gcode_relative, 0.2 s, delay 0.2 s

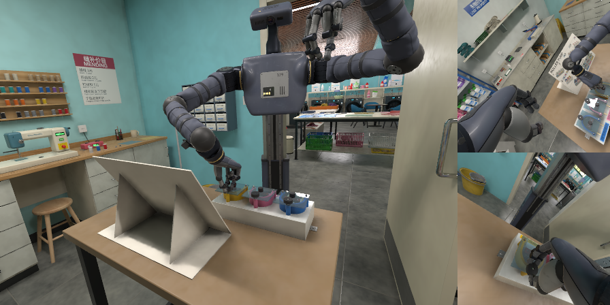R 464 -180 113, -1 0 -100, -89 46 0, 16, tips 7 31 123, 24 59 125, 6 64 125, -10 40 59, -21 40 54. L 570 99 502, 0 0 -100, -65 76 0, 25, tips 15 -27 124, 24 -67 125, 6 -66 125, -10 -40 66, -21 -39 59. Base. Camera 1137 -20 415, -95 -20 -25, -19 98 -7

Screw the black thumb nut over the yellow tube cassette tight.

T1 G91 G1 X0.3 Y0.3 Z-0.2 A0.0 B0.0 C0.0 S0.5
T1 M100 (thumb) 0.2 -2.9 1.9
T1 M100 (middle) 0.3 1.6 0.8
T1 M100 (ring) 0.1 0.4 -1.0
